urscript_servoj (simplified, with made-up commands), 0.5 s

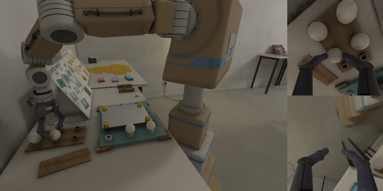R joints 124 70 -126 142 -79 3 87, 241 -379 172, 0 -1 -100, 33 95 0, 31, tips 0 -24 146, 0 24 147. L joints 92 60 -123 71 -60 11 -146, 376 533 53, 0 -1 -100, 34 -94 1, 35, tips 0 26 146, 0 -26 147. Torso joints 548. Base. Camera -188 734 425, 52 -76 -39, -82 -57 1
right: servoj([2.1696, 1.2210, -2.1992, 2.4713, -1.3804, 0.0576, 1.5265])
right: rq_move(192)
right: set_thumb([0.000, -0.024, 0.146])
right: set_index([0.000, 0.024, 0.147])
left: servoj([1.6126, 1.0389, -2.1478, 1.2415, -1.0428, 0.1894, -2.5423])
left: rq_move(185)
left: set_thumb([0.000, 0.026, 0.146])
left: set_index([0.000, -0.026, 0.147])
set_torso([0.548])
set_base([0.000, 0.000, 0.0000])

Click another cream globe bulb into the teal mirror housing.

left: rq_move(225)
left: set_thumb([0.000, 0.002, 0.136])
left: set_index([0.000, 0.009, 0.131])
set_base([0.000, 0.000, -0.0004])
